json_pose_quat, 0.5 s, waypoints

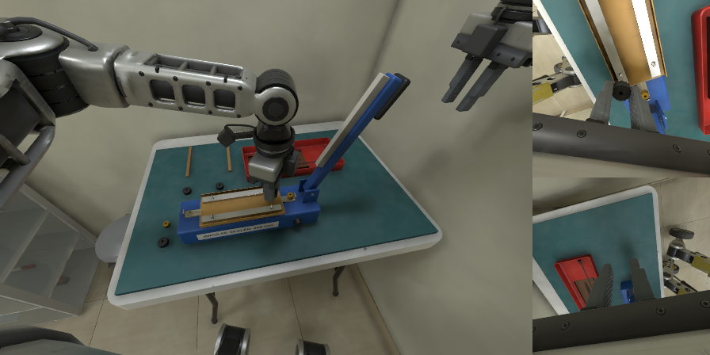R 532 -284 324, 0 0 -100, -94 -34 0, 24. L 395 44 158, 0 0 -100, 97 -23 0, 23. Base. Head 9 47. Camera 119 13 497, 67 11 -73, 16 -99 0
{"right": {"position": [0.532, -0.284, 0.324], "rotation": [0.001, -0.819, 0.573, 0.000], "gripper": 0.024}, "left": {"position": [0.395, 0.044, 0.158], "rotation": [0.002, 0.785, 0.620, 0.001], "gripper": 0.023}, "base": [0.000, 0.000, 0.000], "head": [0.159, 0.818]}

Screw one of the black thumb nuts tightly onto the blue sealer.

{"left": {"position": [0.395, 0.044, 0.112], "rotation": [0.001, 0.821, 0.570, 0.001], "gripper": 0.000}, "head": [0.157, 0.816]}
